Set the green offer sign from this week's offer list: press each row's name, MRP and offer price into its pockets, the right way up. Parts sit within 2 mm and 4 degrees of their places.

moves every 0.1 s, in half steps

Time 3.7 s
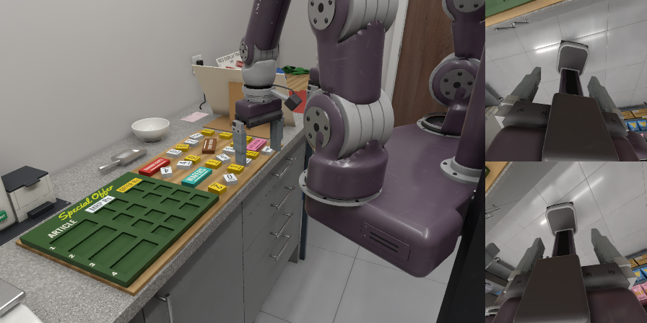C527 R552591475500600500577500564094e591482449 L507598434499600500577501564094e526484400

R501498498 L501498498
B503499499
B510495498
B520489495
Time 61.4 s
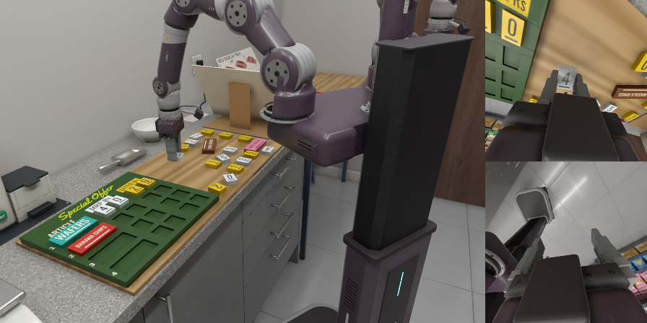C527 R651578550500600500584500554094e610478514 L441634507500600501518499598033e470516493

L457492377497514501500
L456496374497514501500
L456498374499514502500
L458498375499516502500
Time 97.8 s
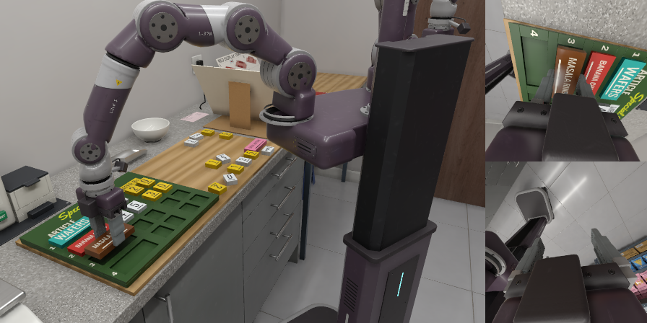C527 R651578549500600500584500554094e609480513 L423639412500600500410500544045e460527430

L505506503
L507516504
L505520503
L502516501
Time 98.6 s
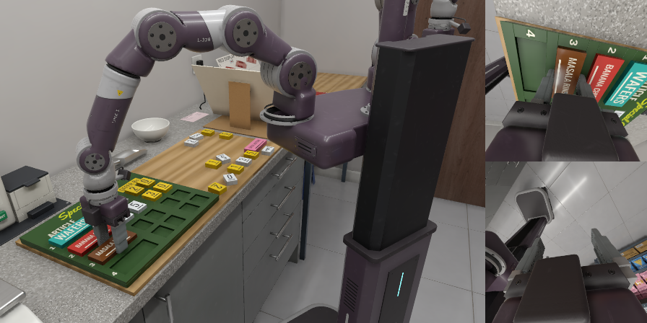C527 R651578550500600500584500554094e609479513 L424645412500600500410500544045e459531429

hold
hold
L502502501500500500514
L502502501500500500507
hold
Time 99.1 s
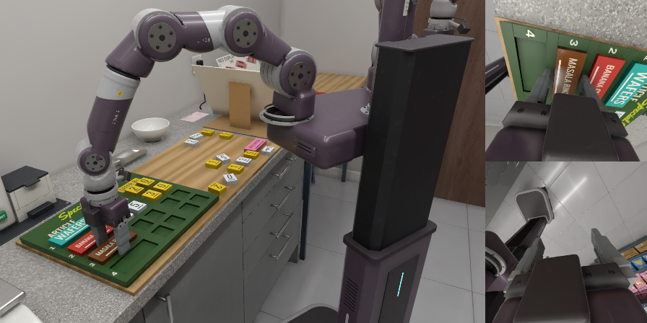C527 R651578550500600500584500554094e609480513 L424645412499600500410500544052e459531429

hold
L503484502
L503458502
L506446510
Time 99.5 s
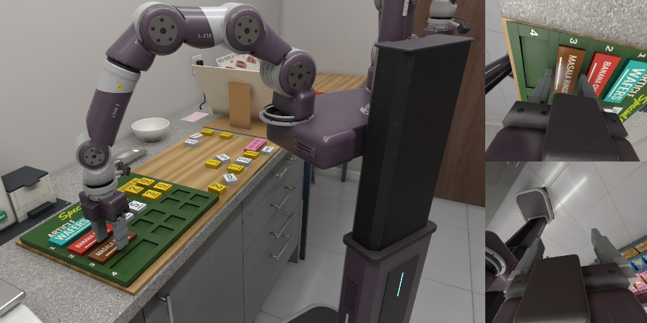C527 R651578549500600500584500554094e609480513 L424640412499600500410499544052e460528430

L517454523
L534470546501500498489
L552480571
L564486591498498499500
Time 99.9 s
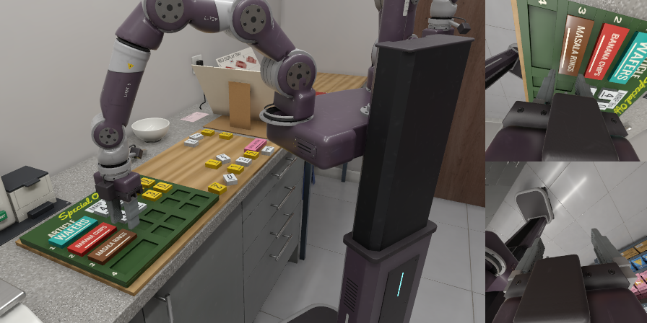C527 R651578549500600500584500554094e609480513 L431634423500600500410500543041e464519435

Re500502500 L574492601e512458557
L578496606501498498500
L580496607
L580498607
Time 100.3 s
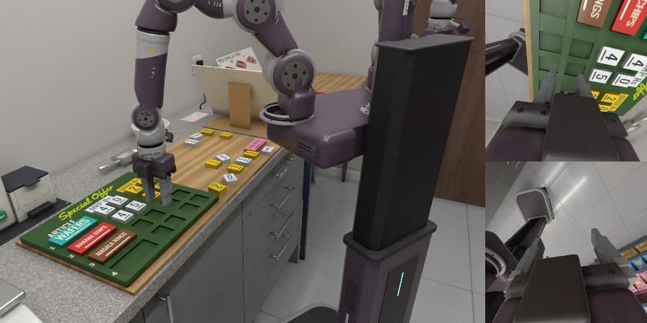C527 R651578550500600500584500554094e609480513 L446634446500600500409500542041e466511448

L580498607
L579498609501498498500
Re501500498 L577498608e541492587
Re500498500 L577498608e564498586
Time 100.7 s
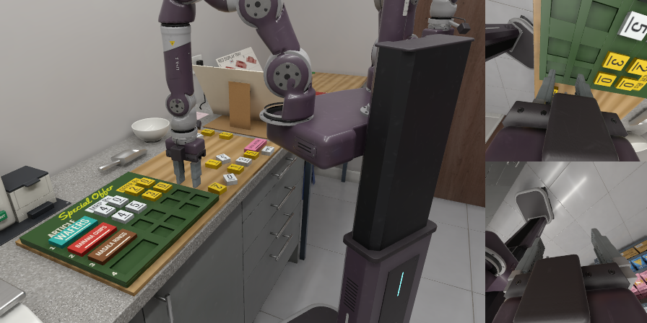C527 R651578550500600500584500554094e609480513 L462634469500600500409500542041e471508465

Re502498501 L577498608e582500583
Re502496501 L576496607500498500500e589502575
L574496606e583502572
L574496606e576500573
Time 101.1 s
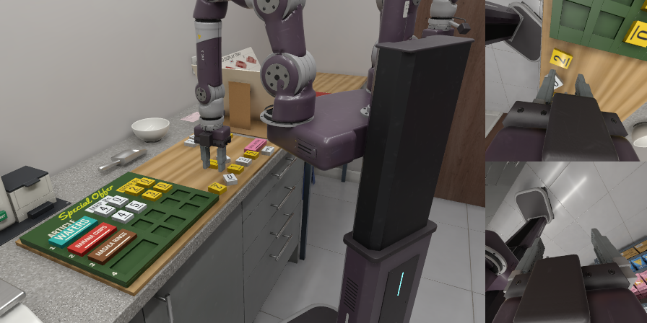C527 R652578550500600500584500554094e609479513 L478634491500600500409500541041e486508483

L576498607e571500574
Re500498500 L574498610e575504567
L575498611
L580498611501498498500
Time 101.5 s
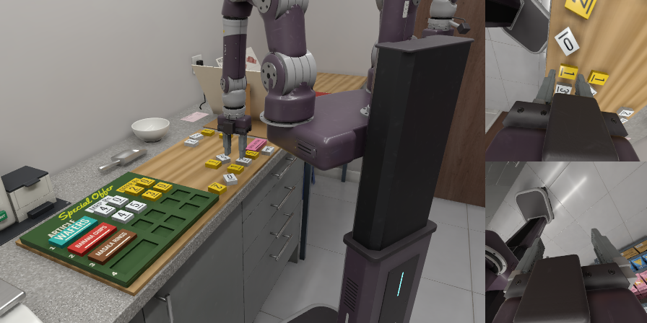C527 R651578550500600500584500554094e609479513 L492634514499600499409499541041e500509498

L581500610
L581502610
L579506609504498497500
L576510602
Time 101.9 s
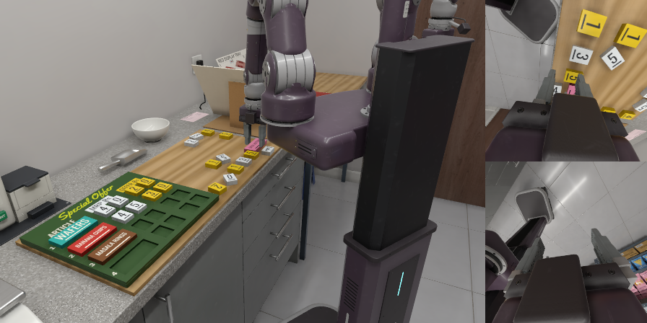C527 R651578550500600500584500554094e609479513 L508635537499600499408499539041e513513510

L566516590
L553522573
L537526553
L522520531
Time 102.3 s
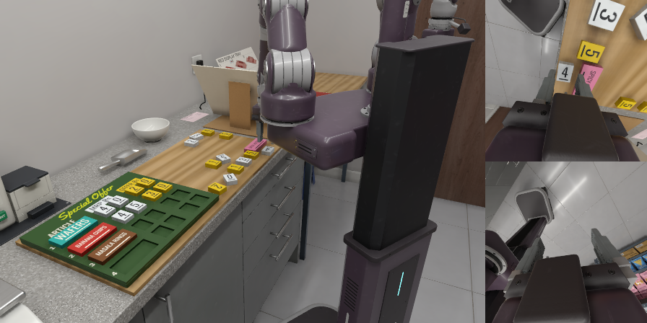C527 R652579550500600500584500554094e610479513 L518639551499600499408500539041e521520519

hold
hold
hold
hold
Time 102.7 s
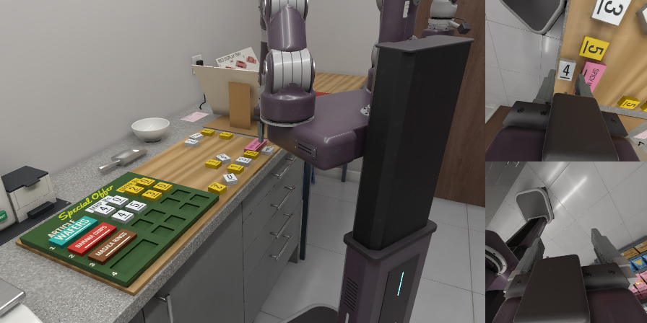C527 R652578550500600500584500554094e610479513 L518640552500600500408500539041e521521520

hold
L499500497
L497500496
hold
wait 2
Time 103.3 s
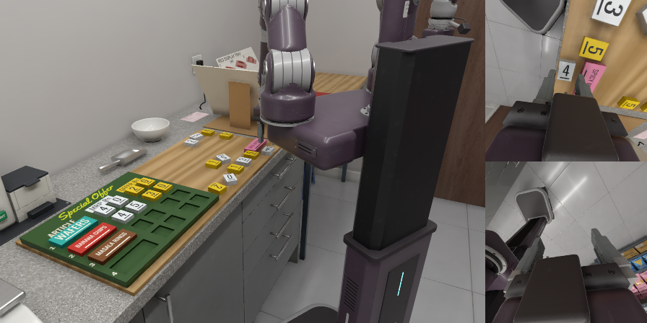C527 R652578550500600500584500554094e610479513 L518640551500600500408500539041e521521519

L498516499
L498534499500502500500
L499538497
L499530497
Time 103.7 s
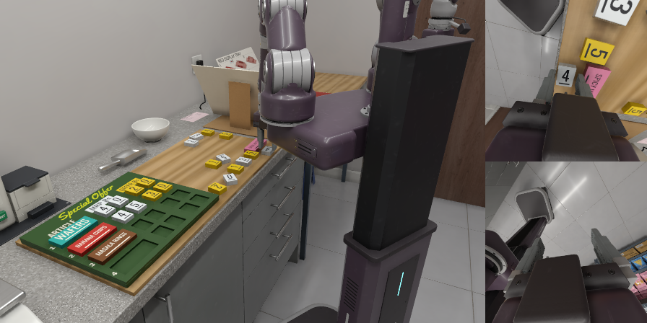C527 R652578550500600500584500554094e610479513 L518646551500600500408500540041e521526522

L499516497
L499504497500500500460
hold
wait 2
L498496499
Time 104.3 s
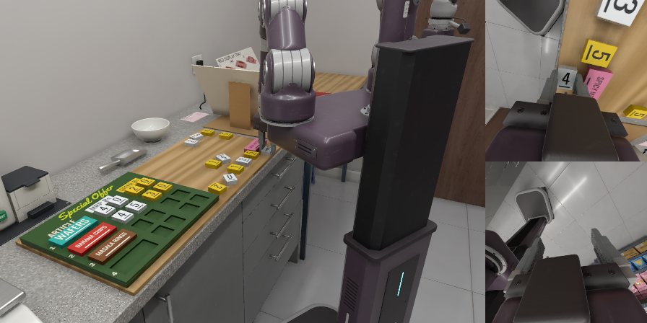C527 R652579550500600500584500554094e610479513 L518648551500600499408500540033e521528522

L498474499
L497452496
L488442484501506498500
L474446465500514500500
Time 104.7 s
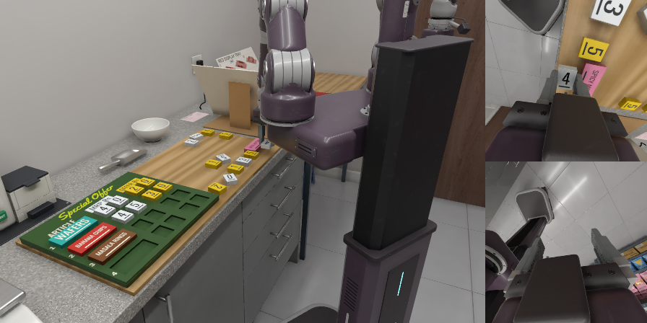C527 R652579550500600500584500554094e610479513 L517640550500600500409500541034e521521519

L454458440500524500500
L436474418500532500500
L425486401498538499500
L420490393497542501500
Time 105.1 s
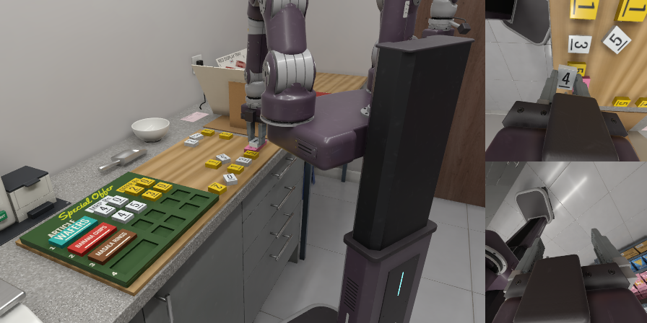C527 R652578550500600500584500554094e610479513 L506634535501600501420500560033e512512510

L417494391499544502500
L417498390499544502500
L417500390499544502500
L417500390498544503500
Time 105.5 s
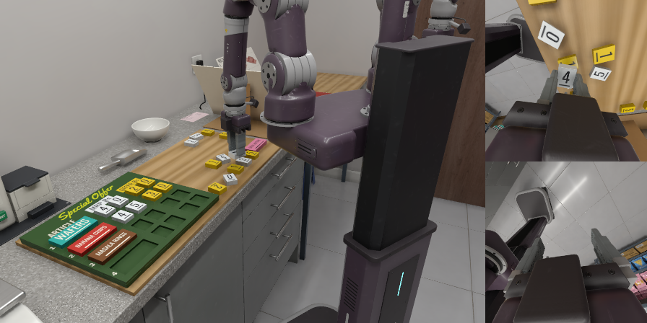C527 R651578550500600500584500554094e610479513 L490633512501600501443499582033e499509497

L417500390498542503500
L417500390497542501500
L417500390497544501500
L417500390497546501500
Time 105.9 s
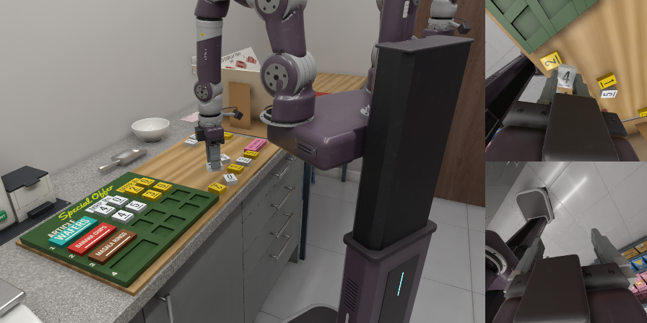C527 R651578550500600500584500554094e610479513 L473633490500600501469499595033e486508482

L419502390497546501500
L417500391499546502500
L417500390499544502500
L419502390497544501500
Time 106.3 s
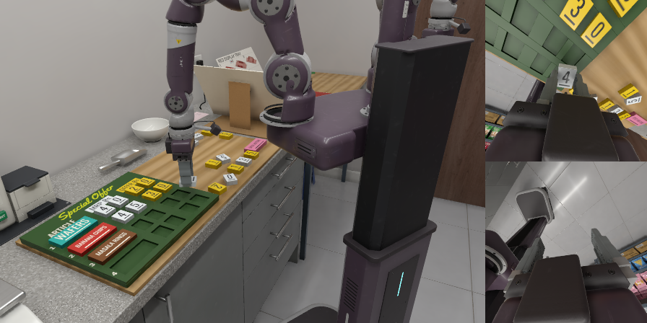C527 R651578550500600500584500554094e610479513 L457633467501600502501498600033e476509464

L419504390496544503500
L418508392496544503500
L425514401499538502500
L436520414499534502500
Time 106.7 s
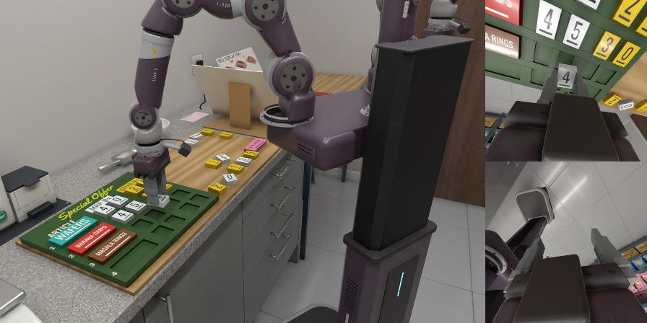C527 R651578550500600500584500554094e610479513 L441635445501600501531498595033e469515449

L453522437496526503500
L470522460496518503500
L486514481
hold
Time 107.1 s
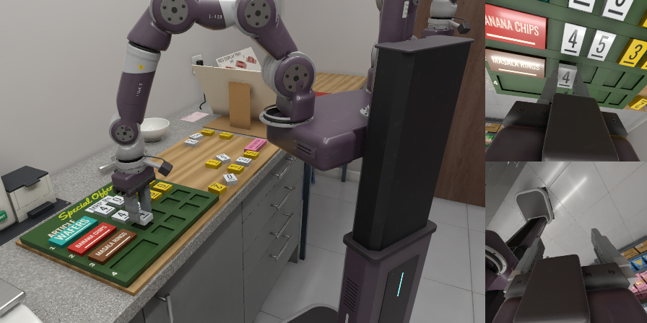C527 R651578550500600500584500554094e610479513 L434639435500600500543500590033e465521443

hold
hold
L500498500
hold
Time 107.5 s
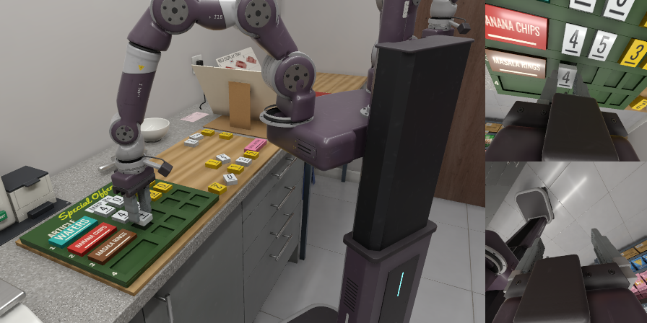C527 R651578550500600500584500554094e610479513 L434639434500600500544500590033e465521443

L500504500
L501512503
L503516504
L501516503
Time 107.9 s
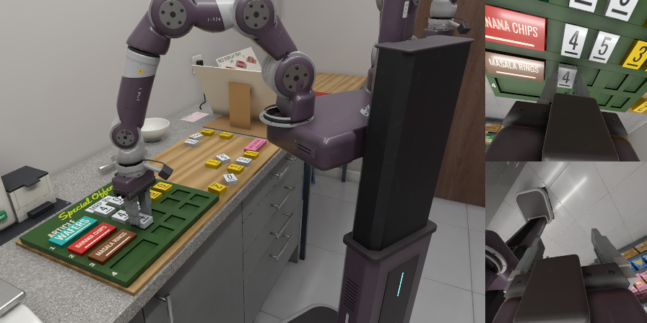C527 R651578550500600500584500554094e610479513 L434642435500600500544500590033e464522443

L502514501
L502514501
L502510501
hold
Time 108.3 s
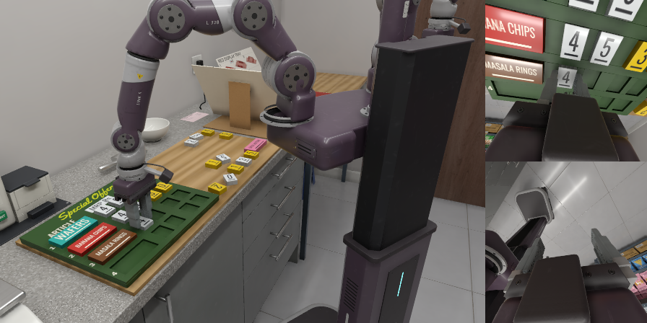C527 R651578550500600500584500554094e610479513 L434644435500600500544500590033e463524443

L502504501
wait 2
L502504501500500500514
L502504501500500500507
hold
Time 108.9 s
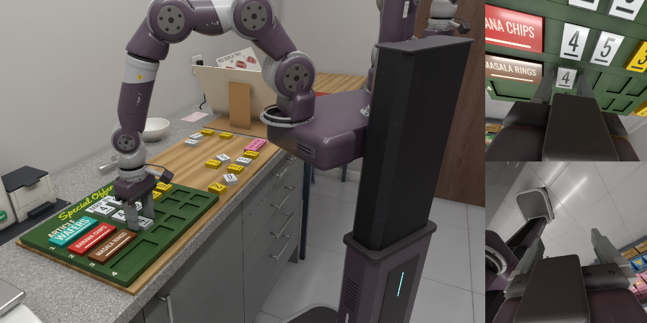C527 R651578550500600500584500554094e610479513 L434644435500600500544500590040e463525443

hold
L500484500
L500458500
L507448508500496500500
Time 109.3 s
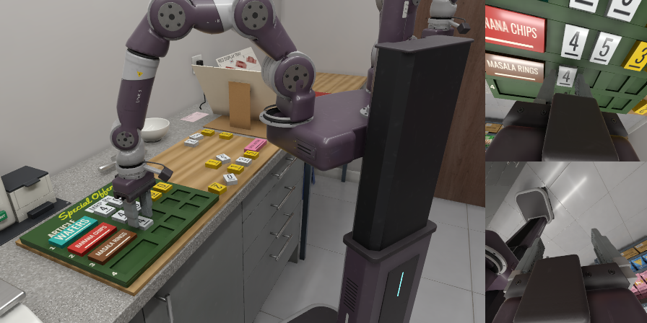C527 R651578550500600500584500554094e610479513 L434641435500600500544500590040e465522444

L521458521500492500500
L537474541500486500513
L555484561501478498500
L569490578501472498500
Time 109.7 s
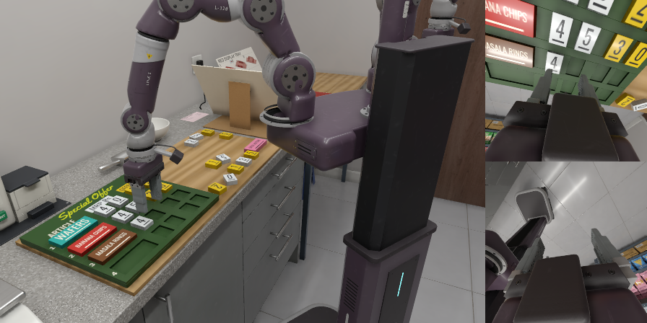C527 R651578550500600500584500554094e610479513 L441635443500600500534501594053e469515449

L579494588501468498500
L583496593500466500500
L585498594500466500500
L585500594501466498500
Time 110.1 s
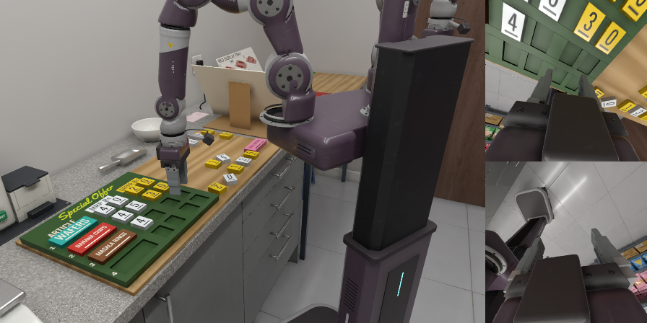C527 R651578550500600500584500554094e609479513 L457634462499600499511501599053e475510462

L585500594501464498500
Re500498500 L583500593501466498500e552496571
Re502496501 L583504593501466498500e571504565
Re503496502 L581510589501468498500e572512559
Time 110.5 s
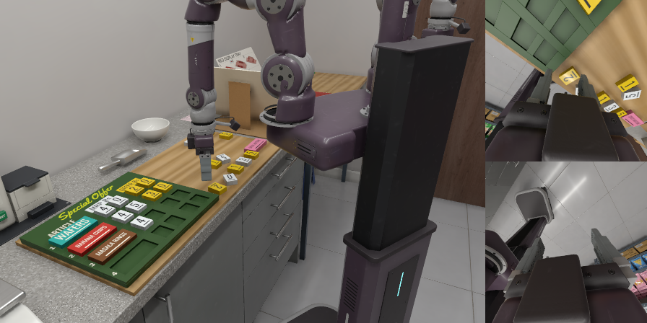C527 R651578550500600500584500554094e610479513 L473635482500600499486501599053e485509477

Re503496502 L572516580503470499500e562518553
Re502496501 L556520564503476499500e545522543
Re502496501 L539524545501484498500e534526529
L521518528500490500500e528522511
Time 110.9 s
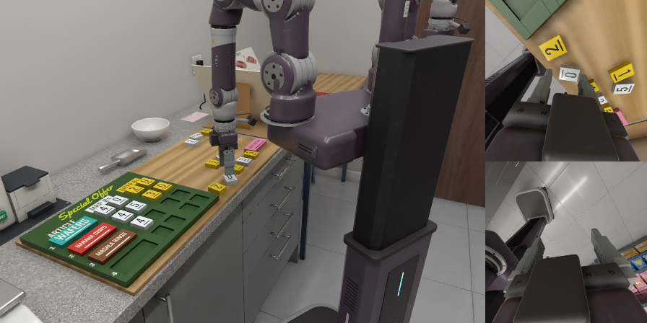C527 R652578550500600500584500554094e610478514 L485639496500600499469501595053e495514488

Re498502499 L509508512e516512500
hold
hold
hold
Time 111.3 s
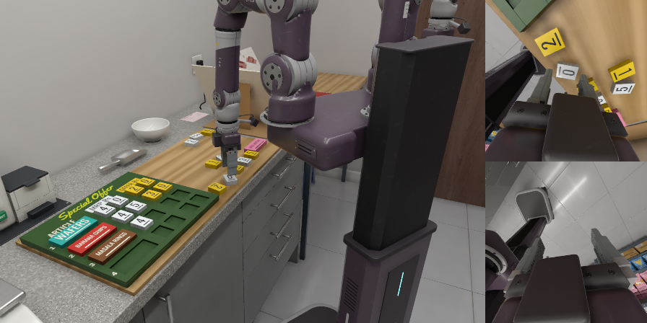C527 R651578550500600500584500554094e610479514 L486640497500600499467500594053e497515488

hold
hold
L500500500
hold
L500500500
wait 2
